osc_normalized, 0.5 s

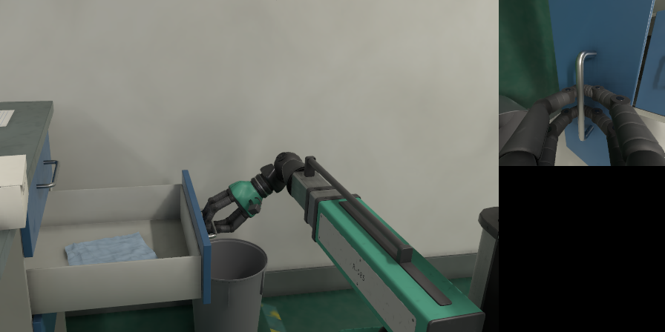R 323 -602 497, 80 3 -60, 60 3 80, 0, tips 18 -5 147, 18 4 144, -18 4 145, -18 -5 145. Camera 459 675 1180, -17 -91 -38, -99 16 4

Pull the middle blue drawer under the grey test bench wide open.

[-0.006, -0.003, 0.000, 0.000, 0.000, 0.000, 0.59, -0.002, -0.305, 0.124, 0.000, 0.346, 0.183, 0.000, 0.355, 0.172, 0.000, -0.359, 0.179]
